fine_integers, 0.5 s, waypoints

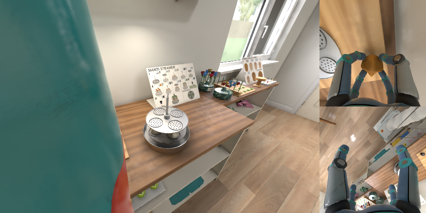R 412 -73 505, 0 0 -100, 0 100 0, 126, tips 0 -73 123, 72 0 123, 0 72 123, -72 0 123. L 45 776 61, -1 0 -100, -52 85 0, 44, tips 0 28 123, 30 0 123, 0 -29 123, -29 0 123. Base. Head 60 32. Camera 121 78 428, 42 73 -53, 87 -50 0
41235,-7324,50518,6,-31386,2,12610,0,-7257,12321,7237,0,12328,0,7239,12327,-7238,0,12328,4479,77607,6077,8463,-30177,-48,4403,0,2808,12328,3003,0,12297,0,-2935,12322,-2850,0,12308,0,0,0,10476,5573

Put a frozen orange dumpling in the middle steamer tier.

41201,-7365,50521,5,-31383,-6,12610,0,-7253,12323,7235,0,12329,0,7235,12329,-7235,0,12329,10889,70977,10483,5400,-30893,-17,2877,0,2552,12266,2714,0,12222,0,-2582,12249,-2632,0,12301,4,6,-1,10456,5575
